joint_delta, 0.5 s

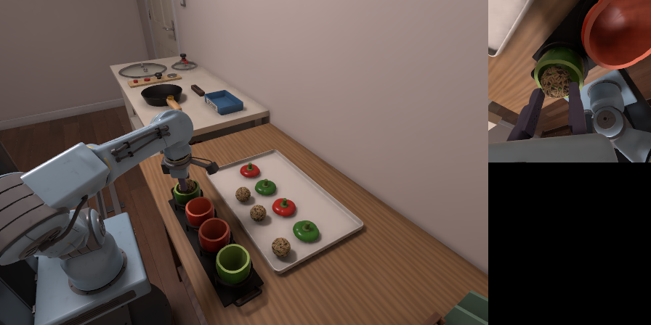R joints 94 43 117 125 -61 88 -139, 354 -63 101, 5 10 -99, -49 -87 -11, 36. Torso joints 298. Camera 223 -631 587, 40 70 -59, 87 -50 0

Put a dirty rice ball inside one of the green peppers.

R497507492517496473521495
